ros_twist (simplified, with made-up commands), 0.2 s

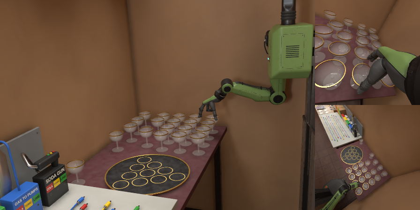R 441 -254 139, 10 15 -98, 83 -55 0, 96, tips 15 -10 124, 24 103 125, 6 103 125, -10 40 66. Base. Camera 343 1644 774, 20 -94 -28, -98 -18 -8

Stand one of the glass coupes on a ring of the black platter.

twist: {linear: {x: 0.007, y: -0.005, z: -0.063}, angular: {x: 0.00, y: 0.00, z: 0.04}}
gripper: {position: 0.096}
thumb: {thumb_x: 0.000, thumb_y: 0.000, thumb_z: 0.000}
index: {index_x: 0.000, index_y: 0.000, index_z: 0.000}
middle: {middle_x: 0.000, middle_y: 0.000, middle_z: 0.000}
ring: {ring_x: 0.000, ring_y: 0.000, ring_z: 0.000}
cmd_vel: {linear: {x: 0.000, y: 0.000}, angular: {z: 0.00}}
